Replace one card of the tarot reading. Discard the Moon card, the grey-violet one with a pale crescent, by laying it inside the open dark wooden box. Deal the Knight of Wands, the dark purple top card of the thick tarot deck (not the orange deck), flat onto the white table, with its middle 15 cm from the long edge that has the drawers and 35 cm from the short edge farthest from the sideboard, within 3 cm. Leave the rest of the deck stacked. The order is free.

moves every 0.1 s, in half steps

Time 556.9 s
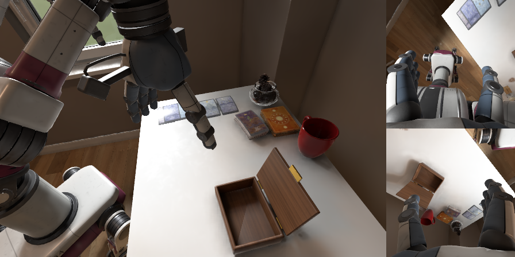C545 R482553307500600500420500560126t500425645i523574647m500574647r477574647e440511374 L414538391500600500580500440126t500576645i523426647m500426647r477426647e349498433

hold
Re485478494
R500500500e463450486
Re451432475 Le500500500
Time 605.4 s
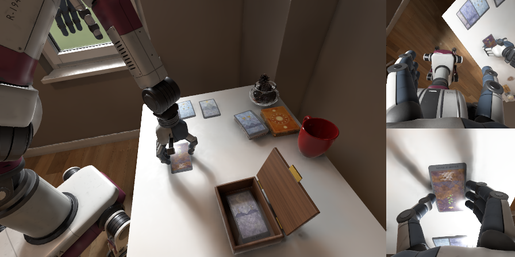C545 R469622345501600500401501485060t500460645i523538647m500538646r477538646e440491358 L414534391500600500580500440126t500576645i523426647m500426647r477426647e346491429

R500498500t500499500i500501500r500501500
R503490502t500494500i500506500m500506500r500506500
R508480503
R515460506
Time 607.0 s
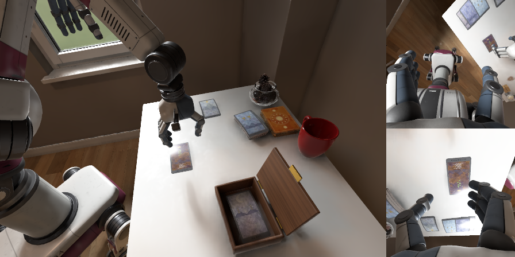C545 R476603347501600500401501485071t500455645i523543647m500544646r477544646e424487362 L414534390500600500580500440126t500576645i523426647m500426647r477426647e346491429

hold
hold
hold
hold
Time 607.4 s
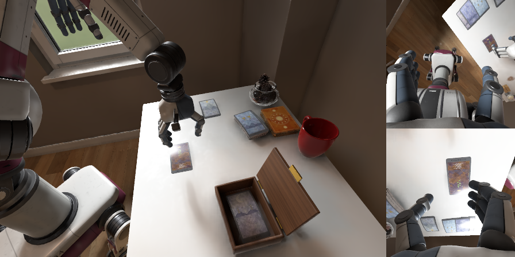C545 R476603347501600500401501485071t500455645i523543647m500544646r477544646e424487362 L414534390500600500580500440126t500576645i523426647m500426647r477426647e346491429

done
